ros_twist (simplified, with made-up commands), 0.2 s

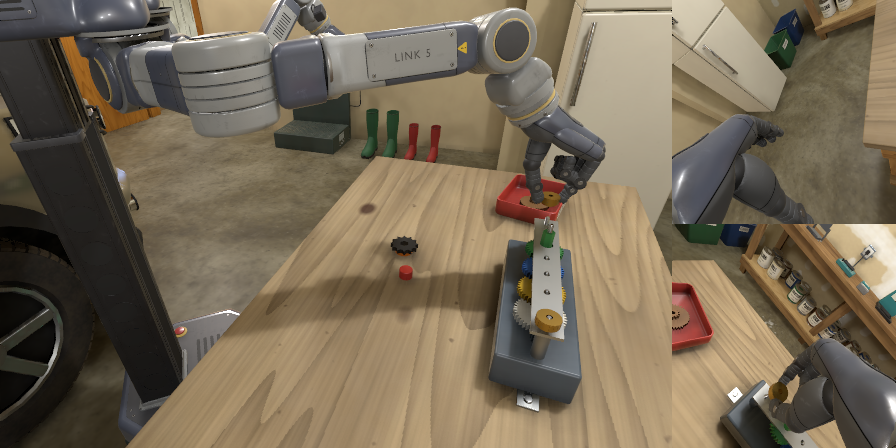R 614 -530 146, 1 0 -100, 92 -38 1, 8, tips 15 31 124, 15 64 125, 7 45 63, -10 42 56, -22 42 51. L 542 133 186, 0 0 -100, -100 0 0, 96, tips 15 12 123, 21 -106 124, 4 -106 125, -13 -107 122, -28 -104 102. Base. Camera 174 -912 429, 25 81 -53, 95 -32 -5

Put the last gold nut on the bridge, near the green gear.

right_twist: {linear: {x: 0.014, y: -0.009, z: -0.043}, angular: {x: -0.02, y: 0.01, z: 0.03}}
right_gripper: {position: 0.000}
right_thumb: {thumb_x: 0.000, thumb_y: 0.000, thumb_z: 0.000}
right_index: {index_x: 0.000, index_y: 0.000, index_z: 0.000}
right_middle: {middle_x: 0.000, middle_y: 0.000, middle_z: 0.000}
right_ring: {ring_x: 0.000, ring_y: 0.000, ring_z: 0.000}
right_little: {little_x: 0.000, little_y: 0.000, little_z: 0.000}
left_twist: {linear: {x: 0.000, y: 0.000, z: 0.000}, angular: {x: 0.00, y: 0.00, z: 0.00}}
left_gripper: {position: 0.096}
left_thumb: {thumb_x: 0.000, thumb_y: 0.000, thumb_z: 0.000}
left_index: {index_x: 0.000, index_y: 0.000, index_z: 0.000}
left_middle: {middle_x: 0.000, middle_y: 0.000, middle_z: 0.000}
left_ring: {ring_x: 0.000, ring_y: 0.000, ring_z: 0.000}
left_little: {little_x: 0.000, little_y: 0.000, little_z: 0.000}
cmd_vel: {linear: {x: 0.000, y: 0.000}, angular: {z: 0.00}}
